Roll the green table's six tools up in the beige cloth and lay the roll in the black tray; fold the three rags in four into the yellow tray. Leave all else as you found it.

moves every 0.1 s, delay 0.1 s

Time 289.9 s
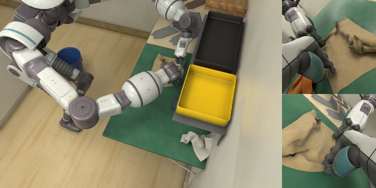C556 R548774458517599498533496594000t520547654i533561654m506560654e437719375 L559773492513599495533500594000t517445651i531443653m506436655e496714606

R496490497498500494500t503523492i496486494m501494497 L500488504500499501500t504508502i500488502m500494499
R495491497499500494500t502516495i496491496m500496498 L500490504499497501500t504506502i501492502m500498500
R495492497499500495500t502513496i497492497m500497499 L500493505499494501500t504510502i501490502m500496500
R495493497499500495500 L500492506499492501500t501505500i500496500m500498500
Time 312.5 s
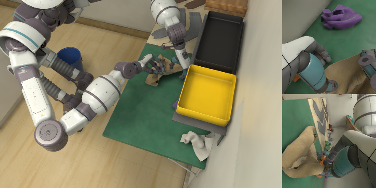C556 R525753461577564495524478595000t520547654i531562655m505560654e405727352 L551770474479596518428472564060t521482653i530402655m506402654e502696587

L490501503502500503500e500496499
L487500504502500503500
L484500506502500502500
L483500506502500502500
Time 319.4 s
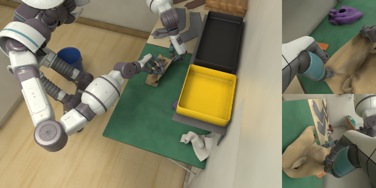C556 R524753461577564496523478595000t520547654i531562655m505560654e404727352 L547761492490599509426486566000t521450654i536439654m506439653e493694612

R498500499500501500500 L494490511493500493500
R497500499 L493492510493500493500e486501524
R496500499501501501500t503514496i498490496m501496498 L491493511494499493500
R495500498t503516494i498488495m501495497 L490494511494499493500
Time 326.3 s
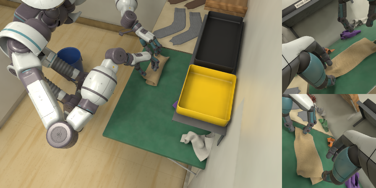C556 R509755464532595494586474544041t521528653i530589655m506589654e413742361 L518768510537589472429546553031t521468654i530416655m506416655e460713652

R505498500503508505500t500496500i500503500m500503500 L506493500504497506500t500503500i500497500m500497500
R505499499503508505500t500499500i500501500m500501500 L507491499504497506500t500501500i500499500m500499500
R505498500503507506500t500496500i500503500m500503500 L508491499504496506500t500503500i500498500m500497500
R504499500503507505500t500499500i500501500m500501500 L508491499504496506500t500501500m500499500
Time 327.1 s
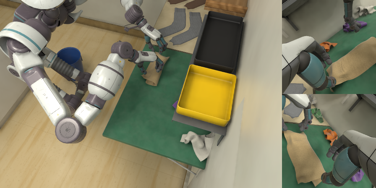C556 R512754464516599497596485522050t521523653i530594655m506594655e421742366 L524762510523596486417527550040t521472653i530412655m506412655e469708645

R504499500502505504500t500496500i500503500m500503500 L509497499504497505500t501503500i500497500m500497500
R503498500502505503500t500499500i500501500m500501500 L509499498504497505500t500501500i500499500m500499500
R503499500502504503500t500496500i500503500m500503500 L509501498503497506500t500503500i500498500m500498500e511492488
R502500499501504502500t501500500i499500500m500501500 L510501498503497506500t500501500
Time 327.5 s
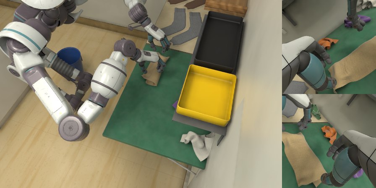C556 R514754464511599500598489515055t521520653i530596655m506596655e423741368 L527761510515598491414517547044t521474653i530409655m506409655e473705641

R502500499501503502500t500497500i500503500m500503500 L510500498503497506500t500503500i500497500m500497500
R501500500501502502500t501500500i500501500m500501500 L510501498503497506500t500501500i500499500m500499500
R502499500501502501500t500496500i500503500m500503500 L508501498502498504500t500503500i500498500m500498500
Rt500493500i500506500m500505500e501497500 L505501499502498503500t500506500i500495500m500495500
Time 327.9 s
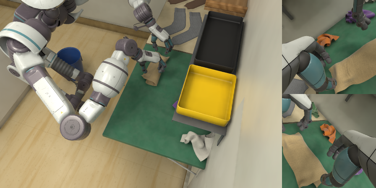C556 R514754464508600501599492511059t522519653i530598655m506599655e425741369 L531762509507600496411508544049t521476653i530407655m506407655e477703636

Rt500490500i500509500m500508500 L503500500t500509500i500492500m500492500
Rt500489500i500511500m500510500 Lt500511500i500489500m500489500
R500501500500500501500t500489500i500511500m500511500 Lt500512500i500489500m500489500
Rt500491500i500509500m500510500 Lt500512500i500489500m500489500
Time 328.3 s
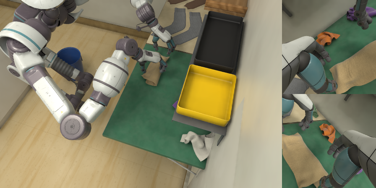C556 R514754464508600501599492510080t521508653i530608655m506608655e425740369 L532762509505600497410506543068t521486653i530398655m505398655e478703635

R500500500t500494500 Lt500512500i500489500m500489500
Lt500511500i500489500m500489500
hold
Lt500501500i500499500m500498500
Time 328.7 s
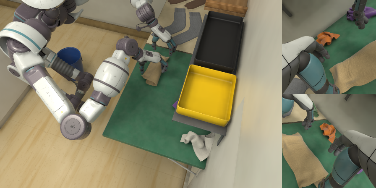C556 R514754464507600501599493510095t521500653i530615655m506616655e425740369 L532762509505600497410506543096t521500654i530384655m505384655e478703635

L500502500t500502500i500498500m500498500
L499504500500499501500
L499506499500498501500t500505500i500495500m500495500
L499508499501497502500t500502500i500499500m500498500
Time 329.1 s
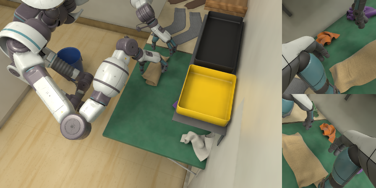C556 R514754464507600501599493510095t521500653i530615655m506616655e425740369 L532763509504600497409505542101t521503653i530381655m505381655e478704635

L499510499501497502500t501504500i499497500m500496500
L499511499501498502500t501503500i499497500m500497500
L499510499
L499509499500499501500t500501500i500499500m501498499
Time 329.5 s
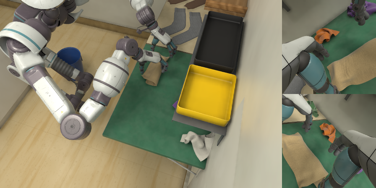C556 R514754464507600501599493510095t521500653i530615655m506616655e425740369 L531767509502600499408502539111t522508653i530376655m505377655e480705633

L500510500
L500510500
L500510500501500500500e502500497
L500509500
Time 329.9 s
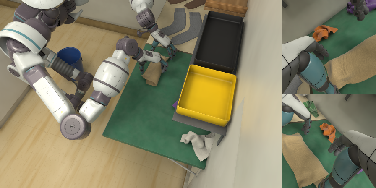C556 R514754464507600501599493510095t521500653i530615655m506616655e425740369 L531771509501600499408502538112t522508653i530376655m506376654e480706633

L500508499500500501500
L500508499
L500506500
L500504500
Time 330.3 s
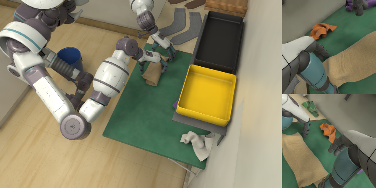C556 R514754464507600501599493510095t521500653i530615655m506616655e425740369 L531774508500600499408500538112t522508653i530376655m506376654e481707632

L500502500
hold
hold
Lt500501500m500501500
Lt500497500i500503500m500504500
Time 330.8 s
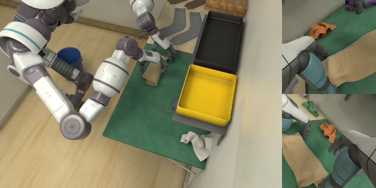C556 R514754464507600501599493510095t521500653i530615655m506616655e425740369 L531775509500600499408500538112t521509653i530376655m506376654e481707632

Lt500496500i500504500m500506500
Lt500496500i500504500m500506500
Lt500498500i500504500m500506500
Li500504500m500506500
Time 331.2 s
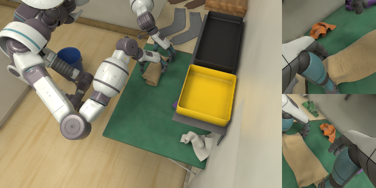C556 R514754464507600501599493510095t521500653i530615655m506616655e425740369 L531775509500600499408500538103t522505654i529381655m506382654e481707632

Lm500505500
Lt500506499i500503500m500505501
Li500504499m500505500
Li500504500m499505500
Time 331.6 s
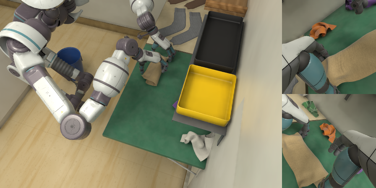C556 R514754464507600501599493510095t521500653i530615655m506616655e425740369 L531775509500600499408500538101t521509653i529386655m506389655e481707632

Li500504500m499505500
Li500506500m500505500
Li500505500m500505500
Li500504500m500505500
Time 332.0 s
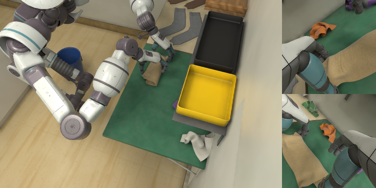C556 R514754464507600501599493510095t521500653i530615655m506616655e425740369 L531775509500600499408500538096t521510653i529392655m506395654e481707632

Li500505500m500505500
Lm500505500
Li501505500m500505500
Li501505500m500505500
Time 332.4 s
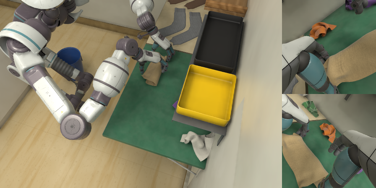C556 R514754464507600501599493510095t521500653i530615655m506616655e425740369 L531775509500600499408500538090t521510653i529397655m506401655e481707632

Li500505500m500505500
Li500505500m500505500
Li500505500m500505500
Li500505500m500505500
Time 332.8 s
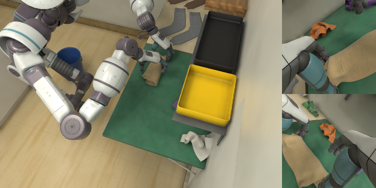C556 R514754464507600501599493510095t521500653i530615655m506616655e425740369 L531775509500600499408500538084t521510653i530403655m506407655e481707632

Li500505500m500505500
Li500505500m500505500
Li500505500m500505500
Li500505500m500505500
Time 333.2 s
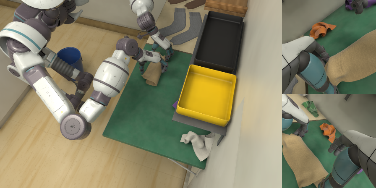C556 R514754464507600501599493510095t521500653i530615655m506616655e425740369 L531775509500600499408500538078t521510653i530410655m506413655e481707632

Li500505500m500505500
Li500505500m500505500
Li500505500m500505500
Li500505500m500505500
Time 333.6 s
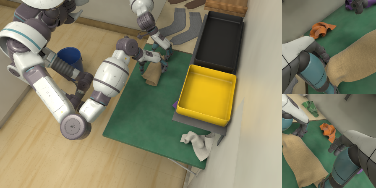C556 R514754464507600501599493510095t521500653i530615655m506616655e425740369 L531775509500600499408500538072t522510653i530416655m506419655e481707632

Li500505500m500505500
Li500505500m500505500
Li500505500m500505500
Li500505500m500505500
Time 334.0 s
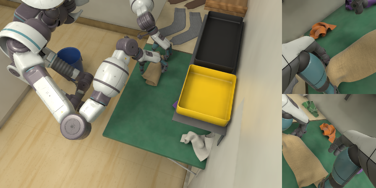C556 R514754464507600501599493510095t521500653i530615655m506616655e425740369 L531775509500600499408500538066t522510653i530421655m506425655e481707632

Li500506500m500505500
Li500506500m500505500
Li500506500m500505500
Li500506500m500506500
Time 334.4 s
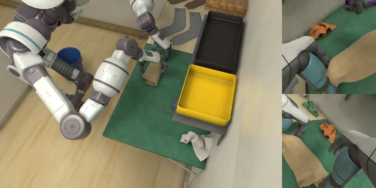C556 R514754464507600501599493510095t521500653i530615655m506616655e425740369 L531775509500600499408501538060t522510653i530428655m506431655e481707632

Li500507500m500506500
Li500507499m500506499
Li500508499m500505500
Lt500498500i500504499m500501499
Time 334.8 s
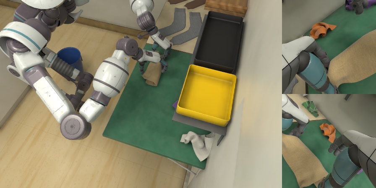C556 R514754464507600501599493510095t521500653i530615655m506616655e425740369 L531775509500600499408501538053t522510653i530435655m506438654e481707632

Lt500486503i499508497m500503498
Lt500474503i499514493m501506496
Lt501468503i499517492m501509496
hold
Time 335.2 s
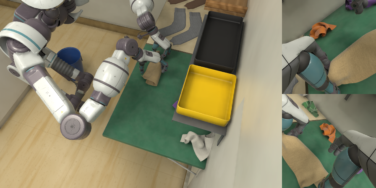C556 R514754464507600501599493510095t521500653i530615655m506616655e425740369 L531775509500600499408500538024t521491656i529449649m507444651e481707632

Lt501483500i500506498
hold
Lt500485498i500503500m500501500
Lt501470490
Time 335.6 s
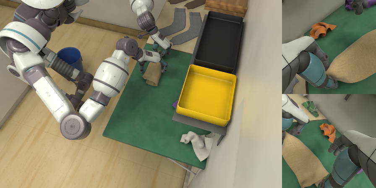C556 R514754464507600501599493510095t521500653i530615655m506616655e425740369 L531775509500600499408500538006t522477656i529454648m507448650e481707632

hold
Li500507496
Lt503481494
hold
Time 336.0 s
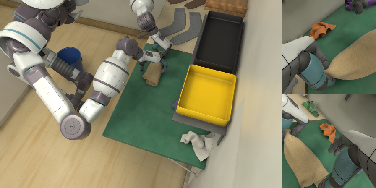C556 R514754464507600501599493510095t521500653i530615655m506616655e425740369 L531775509500600499408500538000t520468652i529449650m507448650e481707632

hold
hold
L501500500
hold
hold
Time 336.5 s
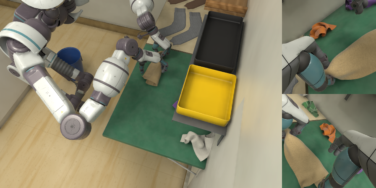C556 R514754464507600501599493510095t521500653i530615655m506616655e425740369 L531775509500600499408500538000t521467652i530448651m507448650e481707632

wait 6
L501500500
hold
hold
hold
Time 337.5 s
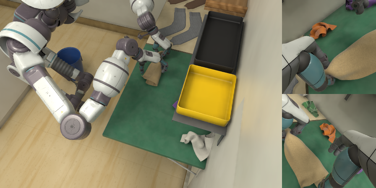C556 R514754464507600501599493510095t521500653i530615655m506616655e425740369 L532775509500600499408500538000t521467652i530448651m507448650e481707632

hold
hold
hold
hold
hold
L501500499
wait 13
R500500501t500499500i500501500
R500500502500501500500m500501500 L500499501499500500500
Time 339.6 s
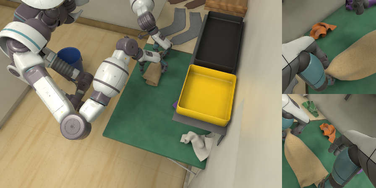C556 R514754464507600501599493510095t521500653i530615655m506616655e425740369 L532775508500600499408500538000t521467652i530448651m507448650e481707632

R501501503500502500500t500499500i500501500 L501498501497500501500
R502501504500502500500t500499500i500502500m500502500 L501497501496500502500
R502501505500503500500m500501500 L501496501495500502500
R502501505500503500500t500499500m500501500 L501494501494500502500
